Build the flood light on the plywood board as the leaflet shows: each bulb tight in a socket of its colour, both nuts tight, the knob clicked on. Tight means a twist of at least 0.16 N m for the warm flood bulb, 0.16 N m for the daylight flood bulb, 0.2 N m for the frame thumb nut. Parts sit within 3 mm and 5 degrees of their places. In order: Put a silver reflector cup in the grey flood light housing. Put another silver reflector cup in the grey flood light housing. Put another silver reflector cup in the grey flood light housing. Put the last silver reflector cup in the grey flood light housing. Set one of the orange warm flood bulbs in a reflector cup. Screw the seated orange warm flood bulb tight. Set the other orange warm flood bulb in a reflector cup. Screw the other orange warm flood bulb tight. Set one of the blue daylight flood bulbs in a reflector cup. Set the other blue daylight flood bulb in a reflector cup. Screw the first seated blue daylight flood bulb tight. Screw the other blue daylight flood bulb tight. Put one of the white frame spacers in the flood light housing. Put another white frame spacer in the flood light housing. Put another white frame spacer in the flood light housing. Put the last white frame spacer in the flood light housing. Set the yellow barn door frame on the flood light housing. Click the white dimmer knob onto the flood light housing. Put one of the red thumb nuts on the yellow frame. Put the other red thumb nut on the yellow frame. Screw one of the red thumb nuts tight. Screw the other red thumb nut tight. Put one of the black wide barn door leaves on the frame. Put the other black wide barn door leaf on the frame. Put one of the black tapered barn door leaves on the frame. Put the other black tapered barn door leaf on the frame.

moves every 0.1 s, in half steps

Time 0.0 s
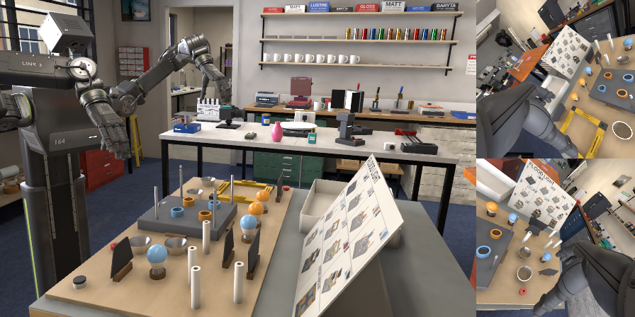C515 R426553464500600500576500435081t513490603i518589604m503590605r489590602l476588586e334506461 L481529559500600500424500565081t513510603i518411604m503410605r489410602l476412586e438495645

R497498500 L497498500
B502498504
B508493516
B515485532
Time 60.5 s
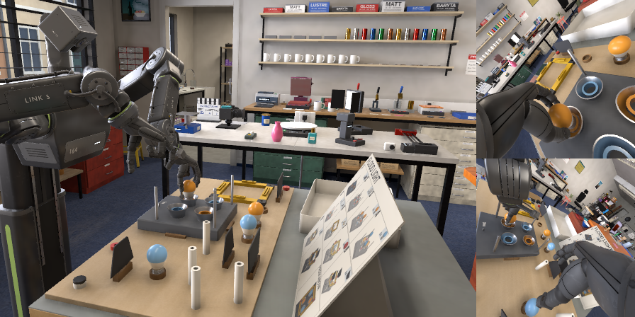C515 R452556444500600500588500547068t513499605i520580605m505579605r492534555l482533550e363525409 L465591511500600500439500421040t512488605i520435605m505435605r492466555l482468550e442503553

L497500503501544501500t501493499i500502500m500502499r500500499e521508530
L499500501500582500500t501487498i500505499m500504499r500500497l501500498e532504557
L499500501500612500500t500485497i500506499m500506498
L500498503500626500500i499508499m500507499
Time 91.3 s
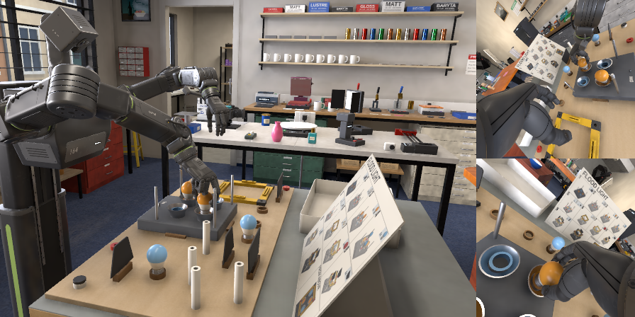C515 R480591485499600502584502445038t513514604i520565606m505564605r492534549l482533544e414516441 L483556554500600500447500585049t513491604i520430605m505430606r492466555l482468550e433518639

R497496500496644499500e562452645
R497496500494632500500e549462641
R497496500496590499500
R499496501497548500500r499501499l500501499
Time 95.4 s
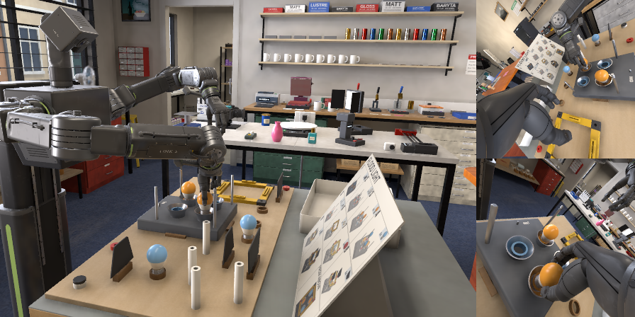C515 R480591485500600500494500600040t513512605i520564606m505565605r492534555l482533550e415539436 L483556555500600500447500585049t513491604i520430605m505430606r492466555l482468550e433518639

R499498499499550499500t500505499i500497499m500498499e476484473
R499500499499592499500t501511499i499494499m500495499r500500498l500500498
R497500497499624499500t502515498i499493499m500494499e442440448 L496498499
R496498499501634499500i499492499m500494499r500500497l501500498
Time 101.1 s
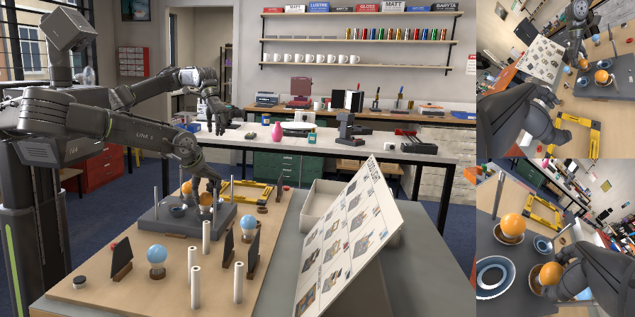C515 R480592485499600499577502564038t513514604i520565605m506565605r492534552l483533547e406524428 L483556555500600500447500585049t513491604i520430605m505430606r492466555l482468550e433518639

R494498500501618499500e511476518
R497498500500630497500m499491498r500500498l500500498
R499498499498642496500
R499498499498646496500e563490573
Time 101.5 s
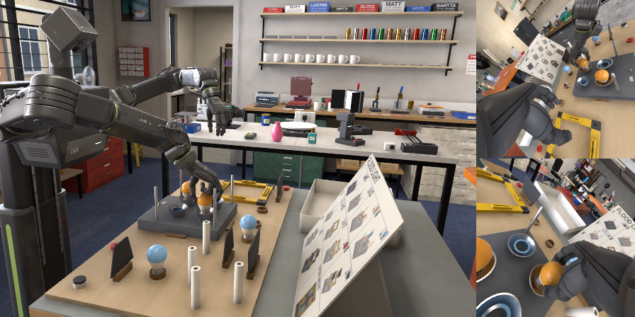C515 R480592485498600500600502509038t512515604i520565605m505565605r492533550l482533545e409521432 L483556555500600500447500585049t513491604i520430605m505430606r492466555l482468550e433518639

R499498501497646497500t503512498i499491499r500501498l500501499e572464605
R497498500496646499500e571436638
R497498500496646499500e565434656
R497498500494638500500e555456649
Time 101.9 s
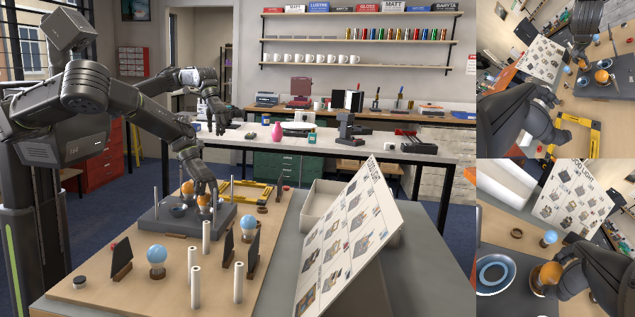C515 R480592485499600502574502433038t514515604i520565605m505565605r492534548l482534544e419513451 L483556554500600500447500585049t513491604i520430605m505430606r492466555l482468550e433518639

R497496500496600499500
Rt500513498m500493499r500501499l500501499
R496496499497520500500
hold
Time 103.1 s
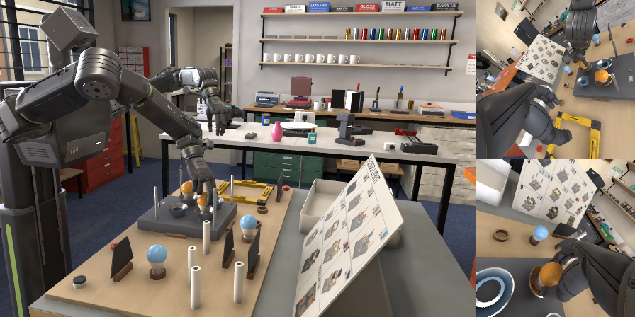C515 R480592485500600500560500420043t514512604i520566605m505567606r492535547l482535543e420508457 L483556555500600500447500585049t513491604i520430605m505430606r492466555l482468550e433518639

R496498499500374500500t500498500i500502500e449548373
R497500497501372499500
R497500497501372499500m500501500
R497498497501374499500r500500501l500500501e446542417
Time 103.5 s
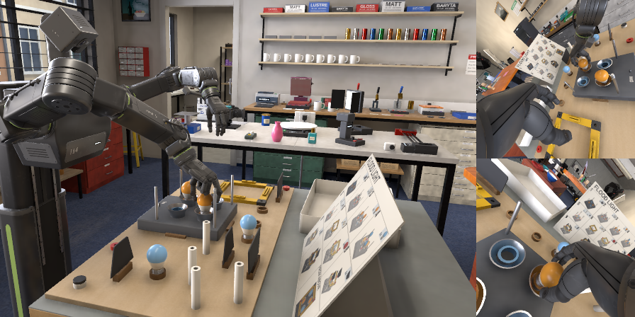C515 R480592485499600499598501480046t514510604i520568605m505568606r492535547l482535543e412514438 L483556554500600500447500585049t513491604i520430605m505430606r492466555l482468550e433518639

R496498499501380499500t499500500r500499505l501498502
R497498497501386499500r500499504l500498504
R500498497504392498500l500499503
R503496497504396498500r500500502l500500502
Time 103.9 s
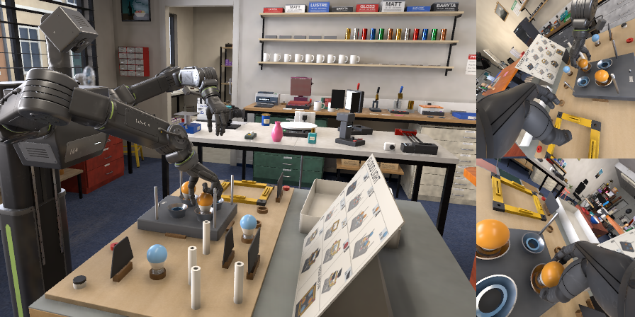C515 R479592485499600498589502546047t513510604i520568605m505569606r492534551l482533546e406519430 L483556554500600500447500585049t513491604i520430605m505430606r492466555l482468550e433518639

R503496497504394498500l500500501e505586480
R500498500504386498500r500500503l501499502
R497498500504378498500
R497500500504374501500e555570546
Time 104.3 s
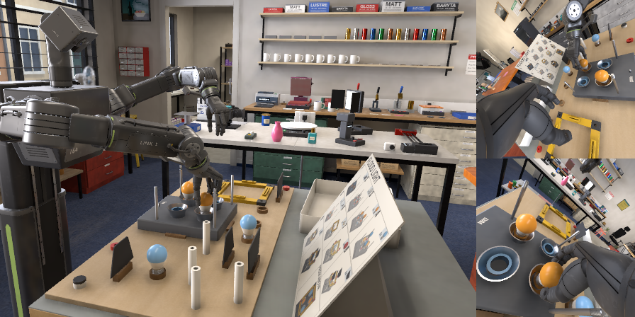C515 R480592485500600498544502590047t513510604i520568605m505569606r492534554l482532548e408533428 L483556554500600500447500585049t513491604i520430605m505430606r492466555l482468550e433518639

R497498500504384501500r500500502l500500501
R497498503503420500500
hold
Rm501499499l500500501
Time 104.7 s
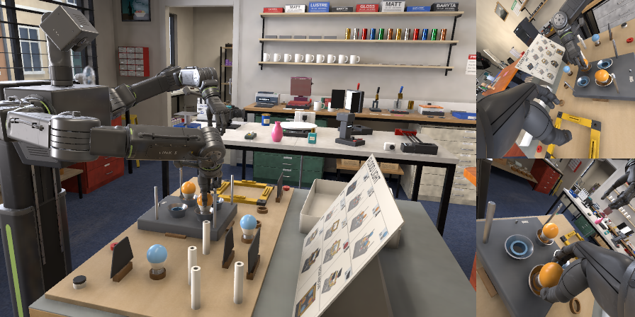C515 R480592485500600500494500600047t513510604i520568605m505569606r492534555l482532549e415539435 L483556555500600500447500585049t513491604i520430605m505430606r492466555l482468550e433517639

hold
R496498499500500500500l500501501
Rt500501500i500499500m500499500
Rt500505500i500495500m500495500
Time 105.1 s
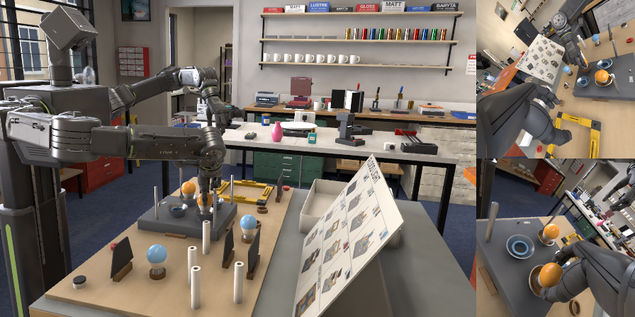C515 R480591485500600500493500600045t513510604i520568605m506567605r492534556l482533550e416539436 L483556554500600500447500585049t513491604i520430605m505430606r492466555l482468550e433517639

R497500500500502500500
R497500500500504500500t500505500i500495500m500495500
R497500500500506500500t500499500i500495500m500501500
R499500499500536500500t500504500i500498500m500499500e481488479 Le501500496
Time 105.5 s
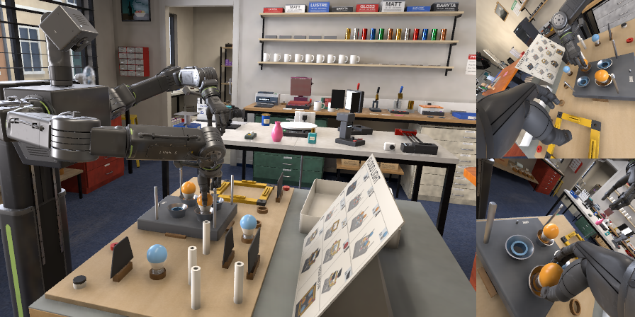C515 R480592485500600500496500600041t512511605i520563606m506565605r492534556l482533550e415539435 L483556555500600500447500585049t513491604i520430605m505430606r492466555l482468550e433517639

R497500497499580499500t501510499i499497499m500496499r500500498l500500498
R497500497499616499500t501516498i499495499m499493499
R496498499501634499500t502514498i499494499r500500497l501500498e449422461
R497496500503630497500t502514498i499491499m500492498l501500498
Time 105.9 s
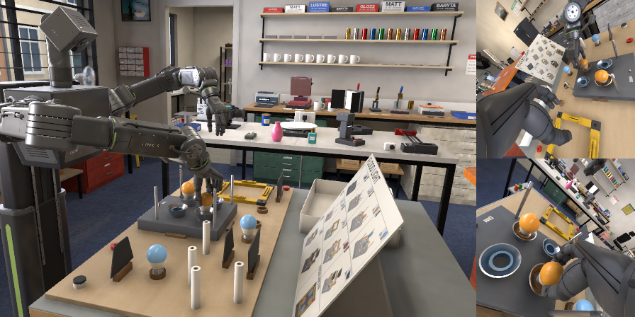C515 R480592485499600498547502588038t512514605i520564605m505564605r492534554l482533548e408532428 L483556555500600500447500585049t513491604i520430605m505430606r492466555l482468550e433517639

R496496502504620498500t502513498m500492498r500500498
R494498500504610498500t501513498r499500498l500500498e496426519
R494498500501614499500r499500498l500500498e508470518
R496498499500626497500
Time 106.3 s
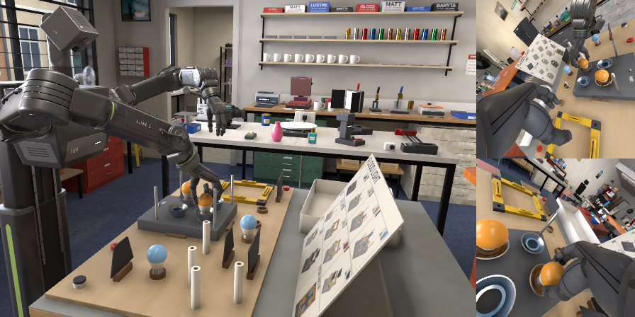C515 R480592485498600500595502532037t511515604i520564606m505565605r491534551l482533546e406519430 L483557555500600500447500585049t513491604i520430605m505430606r492466555l482468550e433517639

R497496500498638496500t503512498r500500498l500500498
R497496500500644494500e559496566
R497498500498646496500e568478594
R497498500497646497500r500501498l500501499e571452626
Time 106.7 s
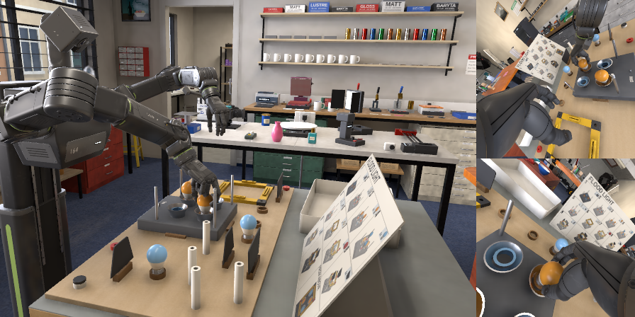C515 R480592485499600502588502453037t513515605i521564606m505564605r492534549l482533544e414518439 L483556554500600500447500585049t513491604i520430605m505430606r492466555l482468550e433517639

R497496500496646499500e566452641
R497496500494642500500e558460649
R496496502496608499500e539476616
R496496502497564500500
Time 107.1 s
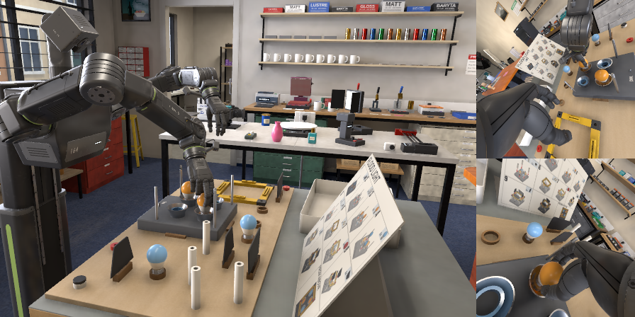C515 R480592485500600500534500406037t513514605i521564606m505564605r492535548l482534544e423511461 L483556555500600500447500585049t513491604i520430605m505430606r492466555l482468550e433517639

Rr500501499l500501499
hold
hold
hold
R497496500499498499500t500508499i499495499m500496499
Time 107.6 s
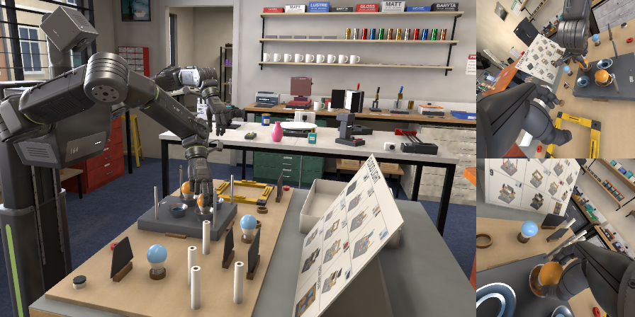C515 R480592485500600500528500404038t513514605i521564606m505564605r492535547l482535543e424510464 L483556555500600500447500585049t513491604i520430605m505430606r492466555l482468550e433517639

R497496500499490499500t500501500i500499500m500499500
R497496500500458500500t500499500i500501500m500501500
R497496497500420500500t500498500i500501500m500501500
R496498499500390500500t500498500i500502500m500502500e462492418
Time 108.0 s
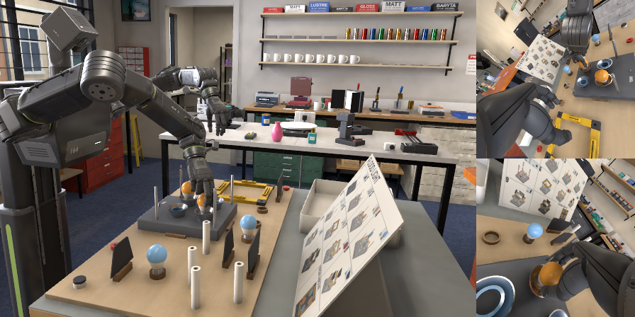C515 R480592485500600500540500408040t514513605i521566606m505566606r492535547l482535543e422509461 L483556555500600500447500585049t513491604i520430605m505430606r492466555l482468550e433517639

R494500500501378501500t500497500i500502500m500502500e455520390
R496498499503374500500i500502500m500502500e447546372
R497498497501374499500
R497498497501372499500e441552393
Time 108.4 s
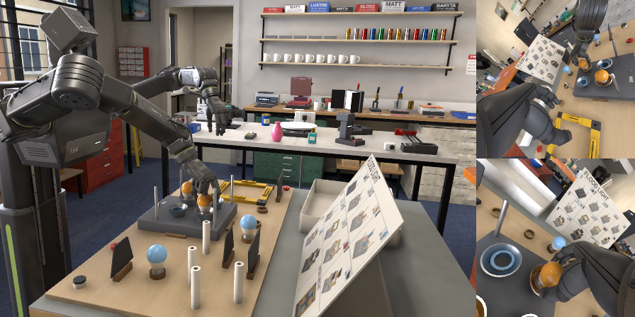C515 R480592485499600500593501462046t513510605i521568606m505568606r492535547l482535543e414513442 L483556554500600500447500585049t513491604i520430605m505430606r492466555l482468550e433517639

R496498499501374499500i500501500r500500501l500500501
R497498497501380499500t499500500r500499503l500499503
R499498499503386497500
R500498497503392497500
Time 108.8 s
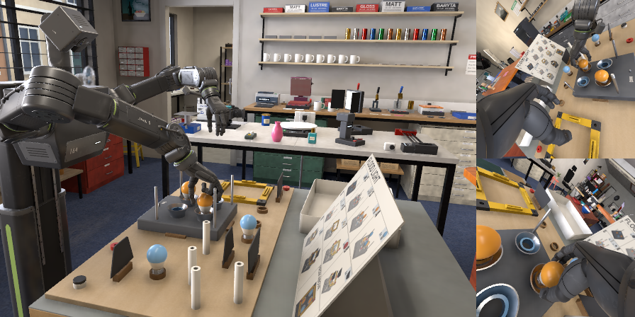C515 R479592485498600498595502531047t513510605i521569606m505569606r492535549l481534545e407518431 L483556554500600500447500585049t513491604i520430605m505430606r492466555l482468550e433517639

R501496499504396498500t500501500r500500502l500500501
R501496499504396498500l500500501
R500498500504390498500r500500502e518592495
R499498499506382500500i499500500r500500503l500500501
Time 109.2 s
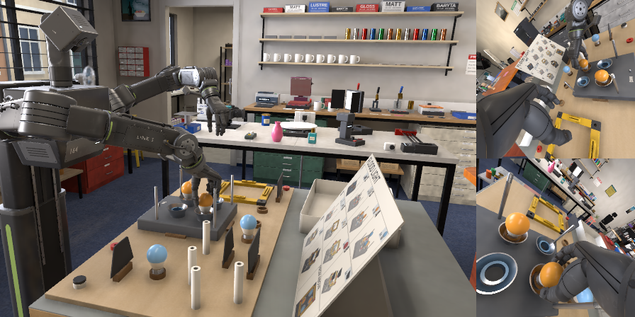C515 R480592485499600498560502580046t513510605i521569606m505568606r492535551l481534546e407529427 L483556554500600500447500585049t513491604i520430605m505430606r492466555l482468550e433517639

R499498501504376501500r500500502l500500501
R497498503504382501500r500500502l500500501e562554560
R497498503503416500500i500499500r500499502l501499503
R496498502503454500500
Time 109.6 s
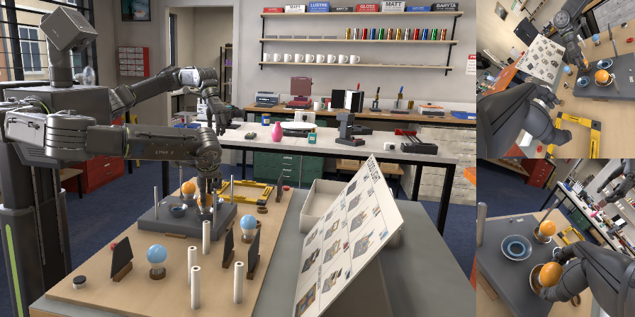C515 R480592485500600500500500600046t513510605i520569606m505568606r492534554l481534548e415539435 L483556554500600500447500585049t513491604i520430605m505430606r492466555l482468550e433517639

Rl501499502
hold
hold
Rm500499500
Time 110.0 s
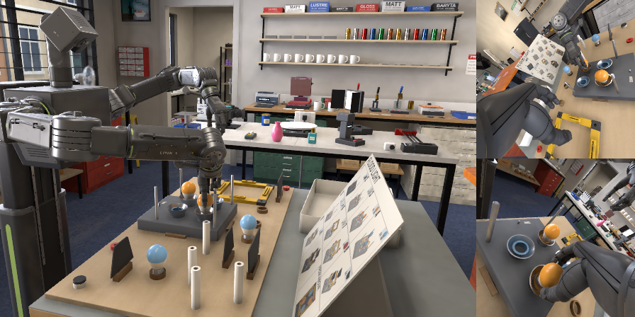C515 R480592485500600500493499600046t513510605i520568606m505568606r492533555l482533550e416539436 L483556554500600500447500585049t513491604i520430605m505430606r492466555l482468550e433517639

R497500500499502499500t500505500i500495500m500495500
Rm500494500
R497498500500504500500i500495500m500494500
R497498500500512500500t500500499i500499500m500499500
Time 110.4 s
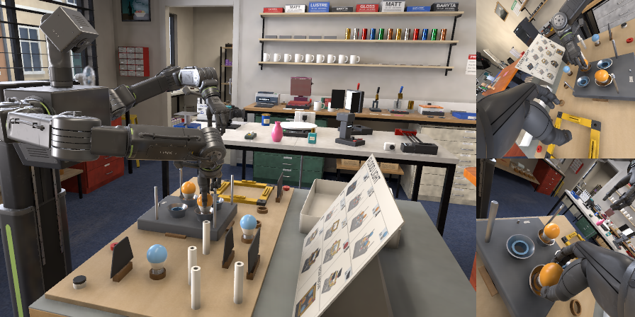C515 R480592485500600500494500600040t513512605i520564606m505564606r492533555l482533550e415539436 L483556555500600500447500585049t513491604i520430605m505430606r492466555l482468550e433517639

R499500499500550500500t500506499i500497499m500497499
R499500499499592499500t501512498i499495499m500495498r500500498l500500498e456468453
R497500497499624499500t502516498i499493499m500493498
R496498499500634497500t502514498r500500497l501500498e457412470
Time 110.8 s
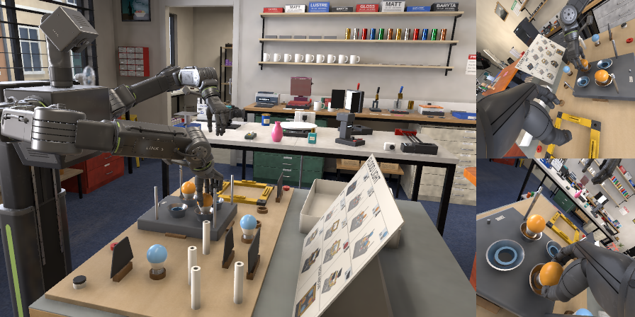C515 R480592485499600498543503590038t513514604i520564605m505564605r492533554l482533548e410535430 L483556555500600500447500585049t513491604i520430605m505430606r492466555l482468550e433517639

R497498500503628497500i499492499m500492498l501500498
R494498500504616498500r500500498
R493498502504610498500r500500498l500500498e499432521
R494498500501616499500t501513498r500500498l500500498e511476518
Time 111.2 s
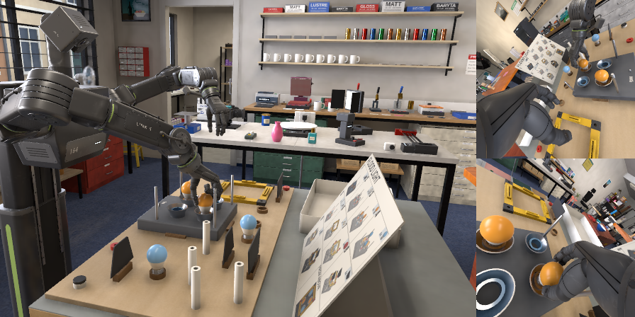C515 R480592485498600499587502550038t512514604i520564605m505564605r492533551l483533546e406519430 L483556555500600500447500585049t513491604i520430605m505430606r492466555l482468550e433517639

R497498500500630497500
R499496499498640496500i499491499r500500498l500500498e547500549
R497496500498646496500e562492574
R497498500498646496500e569478599
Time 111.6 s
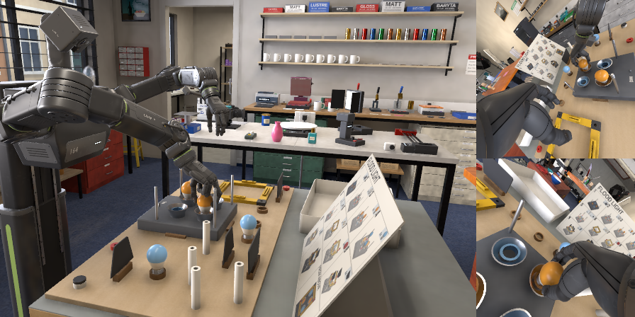C515 R480593485498600501594502466038t513515604i520564606m505564605r492533549l482533544e412518436 L483556554500600500447500585049t513491604i520430605m505430606r492466555l482468550e433517639

R497498500497646497500t502512498r500501499l500501499e570460628
R497498500496646499500e563454646
R497496500494634500500e552460647
R496496502496594499500
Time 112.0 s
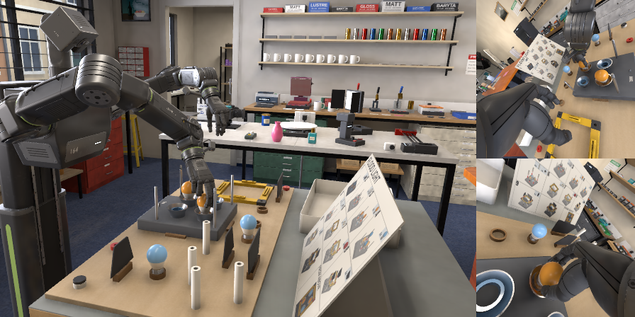C515 R480593485500600501541501409038t513514604i520564606m505564605r492534548l482534543e422511457 L483556555500600500447500585049t513491604i520430605m505430606r492466555l482468550e433517639

R496496502497550500500t502514498m500493498r499501499l500501499e518490560
hold
hold
hold
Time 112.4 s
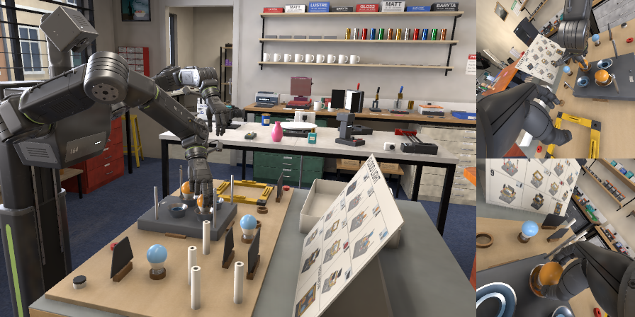C515 R480593485500600500529500404038t513514604i520564606m505564605r491535547l482535542e424510465 L483556554500600500447500585049t513491604i520430605m505430606r492466555l482468550e433517639

Rt501513498i499492498r500501500
Rt500506499i499496499m500497499
R497496500500492500500t500499500i500499500m500499500r500499500
R499496499500458500500i500501500m500501500r500499500
R499498499500420500500t500498500i500501500m500501500
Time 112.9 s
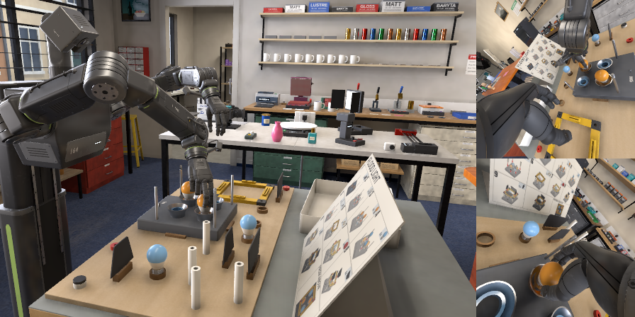C515 R480592485500600500534500406040t514513604i520565606m505565606r492534547l482535542e423509464 L483556555500600500447500585049t513491604i520430605m505430606r492466555l482468550e433517639

R496498499500390500500t500498500i500502500m500502500e463494416
R494498500501378499500t500497500i500503500m500503500e455522387
R496498499501374499500e449546370
R496500499501372499500t500499500e443558373
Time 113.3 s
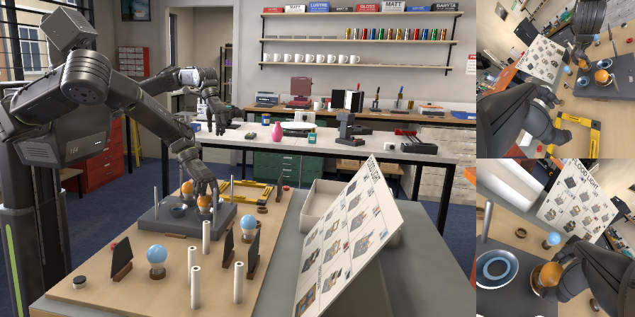C515 R480592485499600500579501439045t514511604i520568606m505568606r492534547l482535542e417510448 L483556555500600500447500585049t513491604i520430605m505430606r492466555l482468550e433517639

R497500497501372499500i500501500r500500501l500500501
R497500497501374499500t499500500r500500503l500499503
R497498497501378499500m500499500l500498505e455538436
R497498497501384499500t499501500i500499500r500499506l500499503
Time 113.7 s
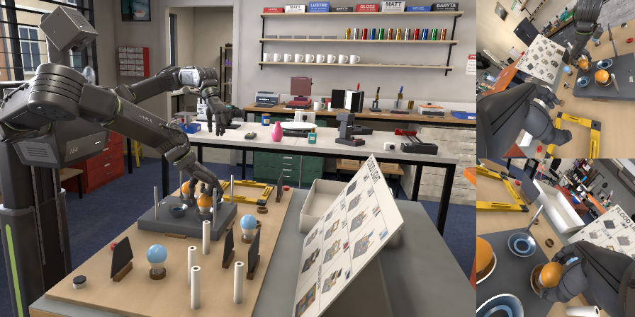C515 R479593485498600499599502516047t513510604i520569606m505569606r492534550l482534545e408517433 L483556554500600500447500585049t513491604i520430605m505430606r492466555l482468550e433517639

R500496497504388498500e476566456
R503496497504390498500l501499502
R501498499504388498500
R499498499504382498500r500500501l501499502
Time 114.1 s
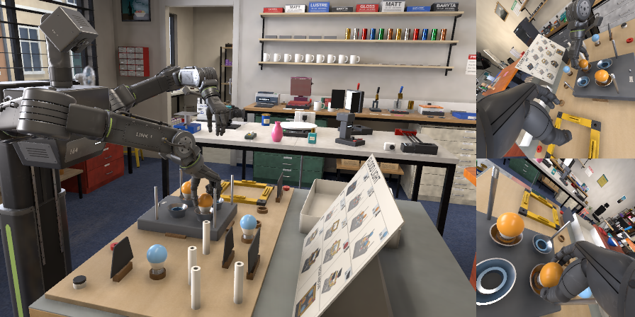C515 R480592485499600498575502566045t513510604i520568606m505568606r492533554l482533547e406528427 L483556554500600500447500585049t513491604i520430605m505430606r492466555l482468550e433517639

R497498500506376500500
R497498500506372500500l500500501e557562550
R497498503506390500500l500500501
R497498503503428500500
